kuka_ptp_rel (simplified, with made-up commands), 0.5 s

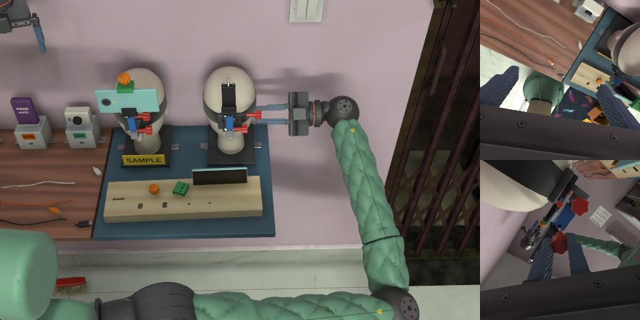R joints -3 63 25 100 -30 79 -114, 614 -589 238, 26 97 0, -64 17 -75, 20. L joints 122 20 -96 83 -61 98 -116, 771 -43 436, 0 0 -100, 0 -100 0, 110. Torso joints 521. Camera -385 -261 1184, 66 -18 -73, -27 -96 -1

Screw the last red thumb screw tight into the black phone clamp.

R: PTP_REL {A1 0.22, A2 0.25, A3 -1.06, A4 0.91, A5 0.08, A6 -1.40, A7 -0.21}
R: GRIP(0.2)
L: PTP_REL {A1 -0.03, A2 0.00, A3 -0.02, A4 0.05, A5 -0.02, A6 -0.05, A7 0.02}
